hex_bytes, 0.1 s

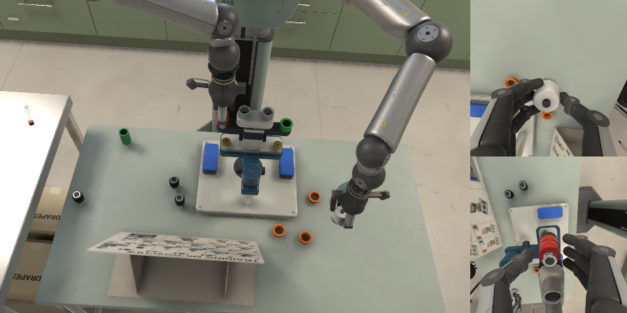R 9 881 706, 2 100 3, 4 -3 100, 47, tips 0 -33 145, 23 31 147, 0 32 147, -23 31 147. L 360 1040 480, 0 100 1, -3 1 -100, 35, tips 0 25 145, 23 -17 145, 0 -28 147, -23 -17 144. Base. Camera 1182, 4 84 54, 100 -5 0

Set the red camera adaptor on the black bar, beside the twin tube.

7FF8057B28008008009DD800800800800800800800800800800800800800800800800800800D63800800800800800800800800800800800800800800800
